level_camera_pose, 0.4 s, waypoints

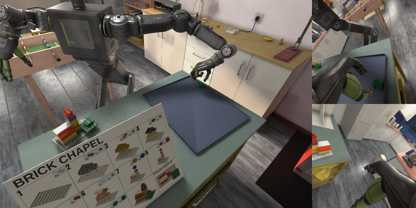R -593 399 628, 0 100 0, -22 0 -98, 96, tips 15 -12 123, 21 106 124, 4 106 125, -13 107 122, -28 104 102. L 263 557 813, 0 100 -2, 94 0 -35, 42, tips 15 -18 124, 23 -75 125, 6 -75 125, -10 -40 66, -21 -39 60. Base. Camera 626, 1 69 73, 100 -1 0
R352600407500600500478500402096t500500500i500500500m500500500r500500500l500500500 L566639453500600498594500465042t500500500i500500500m500500500r500500500l500500500 B500500500

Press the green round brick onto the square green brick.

L570645456501600500592499461042
